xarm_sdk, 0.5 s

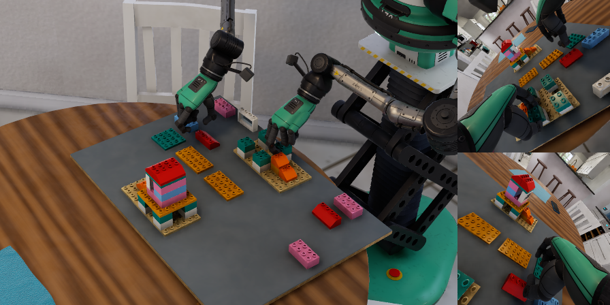R 574 -164 73, 0 0 -100, 100 4 0, 23, tips 16 21 106, 17 73 107, 6 44 74, -10 40 66, -21 39 60. L 429 -5 58, 1 0 -100, -100 0 -1, 25, tips 15 -27 124, 23 -67 125, 6 -67 125, -10 -43 56, -22 -42 52. Base. Camera 1376 1079 1162, -46 -64 -62, -81 58 1
right.set_servo_cartesian([573.7, -164.1, 72.5, -179.8, 0.2, 92.2])
right.set_gripper_position(201)
right.move_thumb(16.3, 20.7, 106.0)
right.move_index(16.8, 73.1, 107.1)
right.move_middle(6.3, 43.7, 74.5)
right.move_ring(-9.9, 39.9, 66.4)
right.move_little(-21.3, 39.4, 60.0)
left.set_servo_cartesian([429.3, -5.4, 58.1, -179.7, -0.1, -89.9])
left.set_gripper_position(225)
left.move_thumb(15.0, -26.8, 124.1)
left.move_index(22.8, -67.0, 125.3)
left.move_middle(6.1, -67.5, 124.7)
left.move_ring(-10.2, -42.6, 56.5)
left.move_little(-22.0, -41.9, 51.7)
base.move(0.0, 0.0, 0.0)

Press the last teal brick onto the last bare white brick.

right.set_servo_cartesian([595.3, -139.8, 64.8, -179.8, 0.2, 92.7])
right.set_gripper_position(204)
right.move_thumb(16.4, 20.4, 106.1)
right.move_index(16.8, 73.4, 107.2)
right.move_middle(6.3, 43.7, 74.6)
right.move_ring(-10.0, 39.9, 66.5)
right.move_little(-21.1, 39.4, 60.2)
left.set_servo_cartesian([429.7, -4.6, 38.4, -179.8, 0.0, -89.8])
left.set_gripper_position(95)
left.move_thumb(18.1, -55.2, 114.0)
left.move_index(21.2, -50.9, 120.3)
left.move_middle(6.1, -53.4, 119.5)
left.move_ring(-10.2, -43.5, 55.6)
left.move_little(-22.0, -41.9, 50.7)
base.move(-0.1, 0.0, 0.0)
